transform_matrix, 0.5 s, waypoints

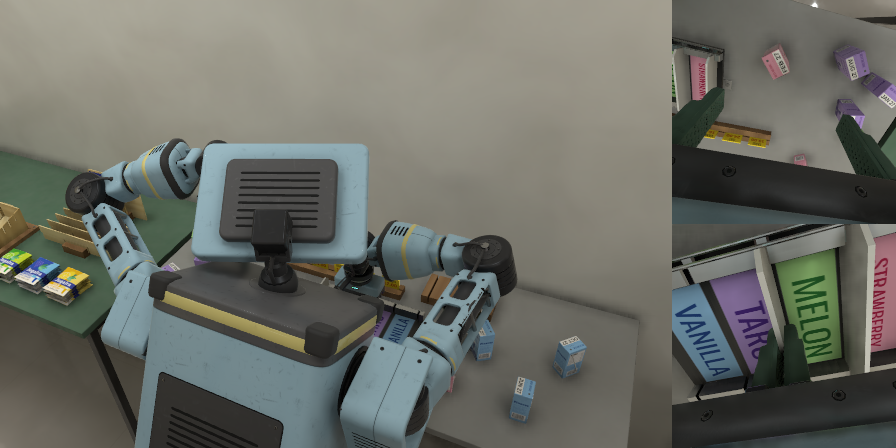R 426 -17 49, 1 0 -100, -1 100 0, 3. L 326 261 272, 0 0 -100, -1 100 0, 110. Base. Camera -495 -457 1104, 70 38 -61, 44 -90 -5
right matrix: -1.000 -0.008 0.014 0.426 -0.008 1.000 0.000 -0.017 -0.014 -0.001 -1.000 0.049; gripper: 0.003
left matrix: -1.000 -0.009 0.003 0.326 -0.009 1.000 0.001 0.261 -0.003 0.001 -1.000 0.272; gripper: 0.110
base: 0.000 0.000 0.000

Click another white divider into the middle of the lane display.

right matrix: -1.000 -0.009 0.007 0.427 -0.009 1.000 -0.003 -0.017 -0.007 -0.003 -1.000 0.043; gripper: 0.000
